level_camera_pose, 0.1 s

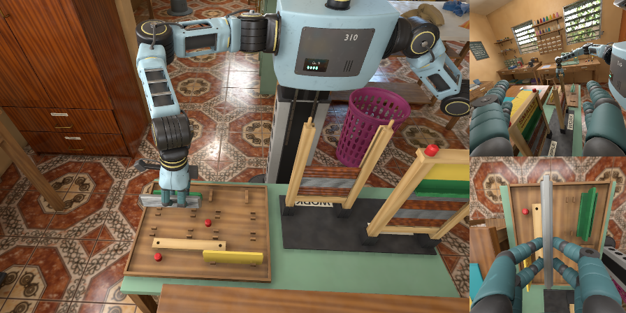R -142 590 409, -7 100 -4, 5 5 100, 7, tips 19 -11 130, 19 12 131, -19 12 130, -19 -11 130. L 596 261 549, -95 7 -31, -29 22 93, 112, tips 19 66 131, 19 -66 131, -19 -66 131, -19 66 131. Base. Camera 1556, 1 73 69, 100 -1 0
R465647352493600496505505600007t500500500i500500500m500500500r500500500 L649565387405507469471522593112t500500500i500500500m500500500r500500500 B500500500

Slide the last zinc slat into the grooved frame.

R473631354493599491504509599000t500526485i500462471m500463473r500537473
